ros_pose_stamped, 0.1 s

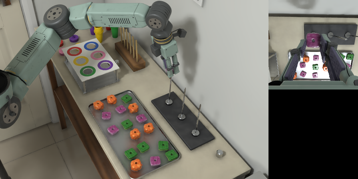R 827 31 206, 23 5 -97, 20 -98 0, 34. Base. Camera 421 -857 1049, 21 68 -70, 95 -30 -1
pose: {position: {x: 0.8275, y: 0.0312, z: 0.2059}, orientation: {x: -0.988, y: -0.100, z: -0.120, w: 0.013}}
gripper: {position: 0.0336}
base: {forward: 0.0000, left: 0.0000, turn_left: 0.000}

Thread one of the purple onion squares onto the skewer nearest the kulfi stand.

pose: {position: {x: 0.8290, y: 0.0315, z: 0.2009}, orientation: {x: -0.987, y: -0.100, z: -0.122, w: 0.013}}
gripper: {position: 0.0315}
base: {forward: 0.0000, left: 0.0001, turn_left: 0.000}
